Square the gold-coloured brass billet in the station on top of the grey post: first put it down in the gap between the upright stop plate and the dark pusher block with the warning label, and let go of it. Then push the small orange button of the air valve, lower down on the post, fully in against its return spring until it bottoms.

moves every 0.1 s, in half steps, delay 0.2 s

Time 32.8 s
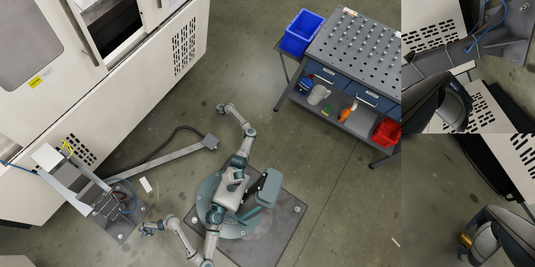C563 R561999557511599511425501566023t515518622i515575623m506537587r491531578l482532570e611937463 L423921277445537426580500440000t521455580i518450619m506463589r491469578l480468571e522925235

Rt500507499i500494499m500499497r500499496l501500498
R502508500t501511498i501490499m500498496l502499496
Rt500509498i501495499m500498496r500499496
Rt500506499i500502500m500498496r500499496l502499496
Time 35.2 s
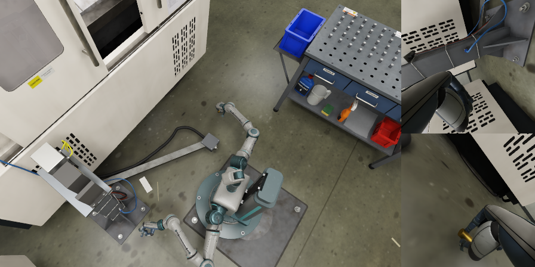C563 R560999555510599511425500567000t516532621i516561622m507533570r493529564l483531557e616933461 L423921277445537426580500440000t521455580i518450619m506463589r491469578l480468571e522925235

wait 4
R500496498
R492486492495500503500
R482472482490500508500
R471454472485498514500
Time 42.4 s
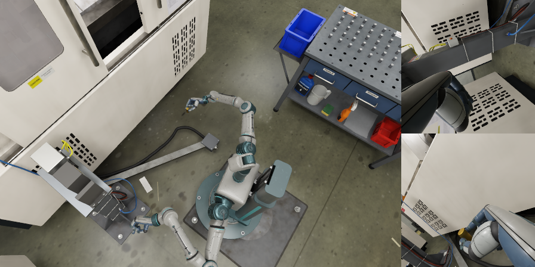C563 R488899498445521419418500557000t516533621i516562622m507533570r492529564l483531557e589850471 L423855277445537426580500440000t521455580i518450619m506463589r491469578l480468571e521860235

R500476500e494472501 L500476500e502472500
R500482500e498484500 L500484500e500486500
Le500494500
hold
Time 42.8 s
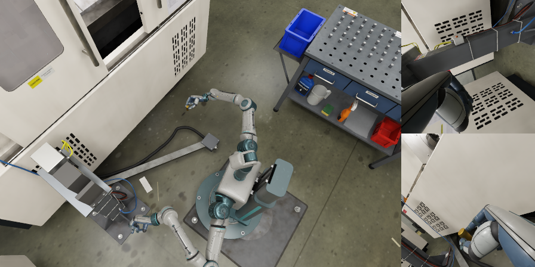C563 R488894498445521419418500557000t516533621i516562622m507533570r492529564l483531557e588844471 L423850277445537426580500440000t521455580i518450619m506463589r491469578l480468571e521854235

hold
hold
R500496500 L502496498
R500490500 L502492498
R500484500e500486500 L500484500e500484500
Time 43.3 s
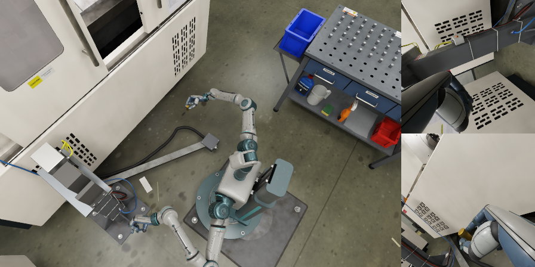C563 R488894498445521419418500557000t516533621i516562622m507533570r492529564l483531557e588843471 L423849277445537426580500440000t521455580i518450619m506463589r491469578l480468571e522853235

R500476500e498474500 L498476500e500470500
R500466500e498466500 L500468500e500462500
R500460500e502464500 L502462500e498466500
R500454500e506464499 L500454500e494468501
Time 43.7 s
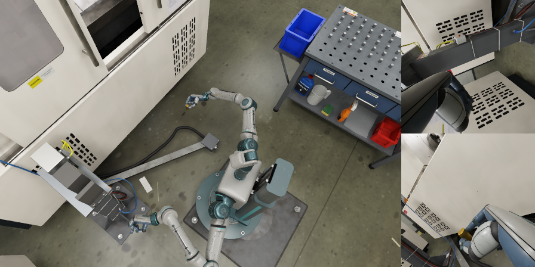C563 R488890498445521419418500557000t516533621i516562622m507533570r492529564l483531557e588841471 L423846277445537426580500440000t521455580i518450619m506463589r491469578l480468571e522850235

R500460500e504468499 L500460500e497468503
R500462500e502464500 L500462500e498464500
R500464500e500464500 L500462500e500464500
R500464500e498466500 L500468500e500464500
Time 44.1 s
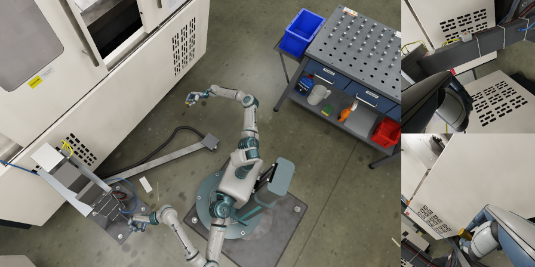C563 R488881498445521419418500557000t516533621i516562622m507533570r492529564l483531557e589833471 L423837277445537426580500440000t521455580i518450619m506463589r491469578l480468571e521843235

R502470500e498470500 L500470500e502468500
R500470500e500470500 L500470500e500472500
R500466500e500468500 L500466500e500468500
R500464500e500466500 L500464500e500464500
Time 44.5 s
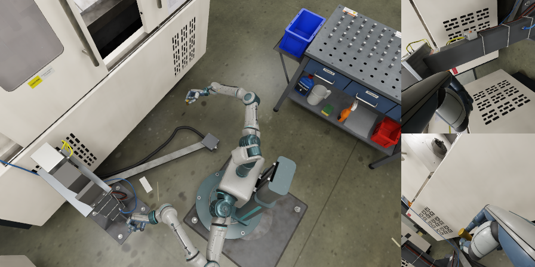C563 R488874498445521419418500557000t516533621i516562622m507533570r492529564l483531557e589825471 L423830277445537426580500440000t521455580i518450619m506463589r491469578l480468571e521835235

R500466500e500466500 L500468500e500466500
R500466500e500468500 L500466500e500468500
R500466500e500468500 L500466500e500468500
R500466500e500466500 L500466500e500466500
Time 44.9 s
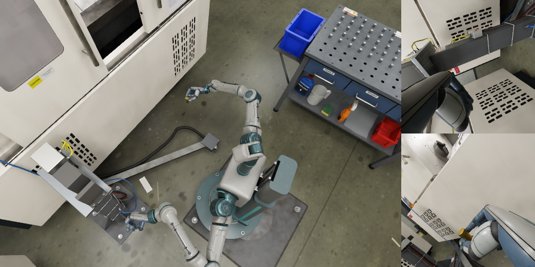C563 R488867498445521419418500557000t516533621i516562622m507533570r492529564l483531557e589818471 L423822277445537426580500440000t521455580i518450619m506463589r491469578l480468571e521828235

R500462500e498462500 L500464500e500462500
R500466500e500466500 L500466500e502466500
R500462498e500464500 L500462500e500464500
R500462500e498460500 L500462500e502460500
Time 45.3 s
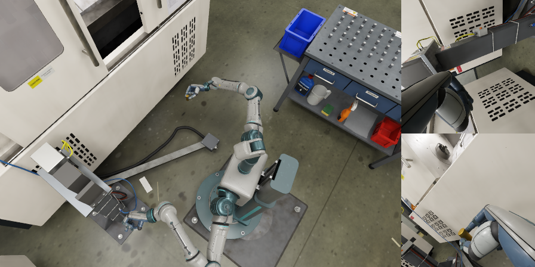C563 R488858498445521419418500557000t516533621i516562622m507533570r492529564l483531557e589809471 L423814277445537426580500440000t521455580i518450619m506463589r491469578l480468571e521818235

R500458500t501515494e498460500 L502462500e502460500
R500460500e500460500 L500460500e502460500
R500454500e500458500 L500456500e500456500
R502458500e500458500 L500458500e500458500
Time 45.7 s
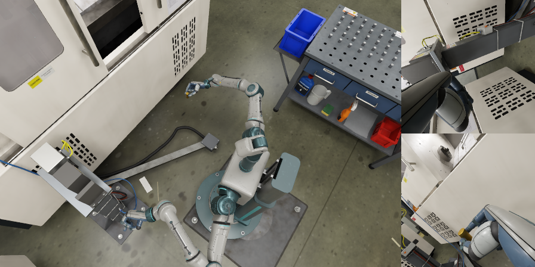C563 R488851498445521419418500557000t516533621i516562622m507533570r492529564l483531557e589802471 L423806277445537426580500440000t521455580i518450619m506463589r491469578l480468571e521812235

R500460500e500460500 L500460500e500460500
R500458500e498458500 L500458500e500458500
R500456500e498456500 L500458500e502456500
R500454500e500456500 L500456500e500456500
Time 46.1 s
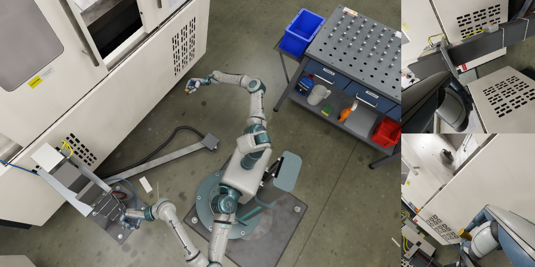C563 R488842498445521419418500557000t515533621i516562622m507533570r492529564l483531557e589793471 L423797277445537426580500440000t521455580i518450619m506463589r491469578l480468571e521803235

R500456500e500456500 L500456498e500456500
R500458500e500458500 L500458500e500458500
R500460500e498462500 L500462500e500460500
R500462500e500462500 L500462500e500462500
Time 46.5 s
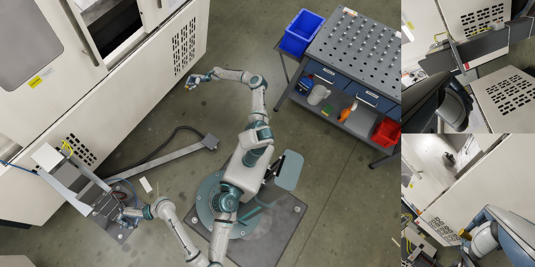C563 R488832498445521420418500557000t515533621i516562622m507533570r492529564l483531557e589783471 L423788277445537426580500440000t521455580i518450619m506463589r491469578l480468571e521793235

R500466500e498464500 L500466500e502464500
R500472500e494464501 L500472500e506462499
R500480500e494472501 L500480500e504470499
R500490500e498486500 L500490500e500488500
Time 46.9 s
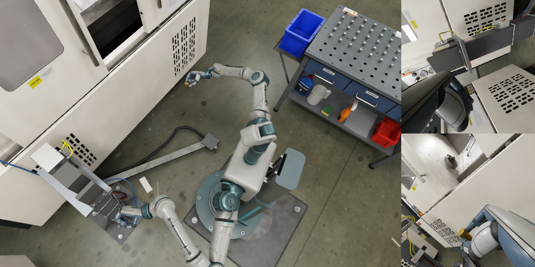C563 R488824498445521419418500557000t515533621i516562622m507533570r492529564l483531557e589775471 L423780277445537426580500440000t521455580i518450619m506463589r491469578l480468571e521785235

Le500496500
R500496500
hold
L502498498
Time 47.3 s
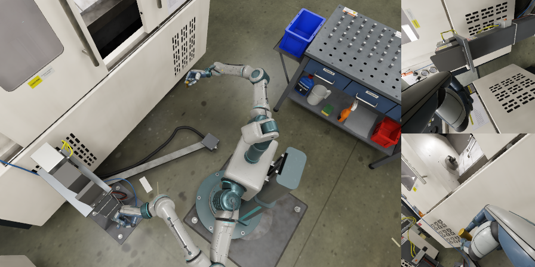C563 R488821498445521420418500557000t515533621i516562622m507533570r492529564l483531557e588771471 L423777277445537426580500440000t521455580i518450619m506463589r491469578l480468571e522780235

hold
R496496493 L500498500
R488492476 L500498500500502500500
R476486458 L500500500500504500500
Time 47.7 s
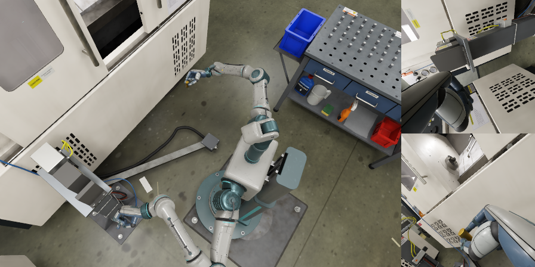C563 R488821498445521419418500557000t515533621i516562622m507533570r492529564l483531557e588771471 L423777277445537426580500440000t521455580i518450619m506463589r491469578l480468571e522781235

R466480438 L500500500500504500500
R458474421 L500500500500504500500
R455472416 L500500500500504500500
R451470410 L500500500500504500500
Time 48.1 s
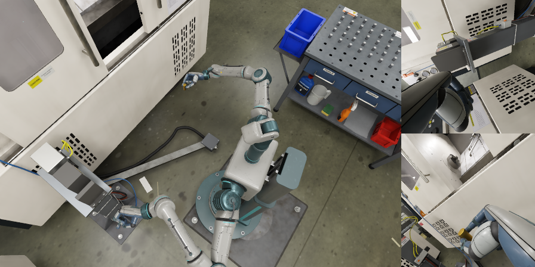C563 R482818487445521419418500557000t515533621i516562622m507533570r492529564l483531557e593769471 L423777277443537427579500438000t521455580i518450619m506463589r491469578l480468571e523781234

R453470410 L500500500500504500500
R451470409 L500500500500504500500
R451470410500500502500t503515494 L500500500500506500500
R451472410 L498498500500508500500
